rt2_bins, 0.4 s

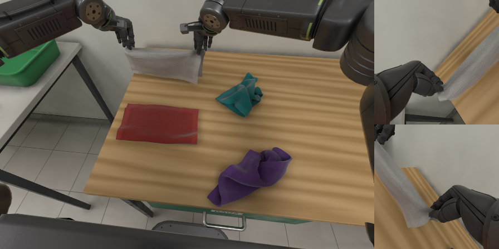R 667 26 971, 8 3 -100, 96 28 8, 1, tips 14 31 105, 18 44 106, 7 45 106, -10 38 102, -23 40 92. L 666 260 971, 8 -2 -100, -98 17 -8, 0, tips 13 -34 105, 18 -45 106, 6 -44 106, -10 -38 102, -23 -40 92. Base. Head 6 55. Camera 133 9 1303, 56 6 -82, 10 -99 0

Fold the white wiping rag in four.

0 127 128 128 128 128 128 254 128 128 128 128 128 128 128 128 128 128 128 128 128 128 128 127 128 128 128 128 128 255 128 128 128 128 128 128 128 128 128 128 128 128 128 128 128 45 127 128 128 128
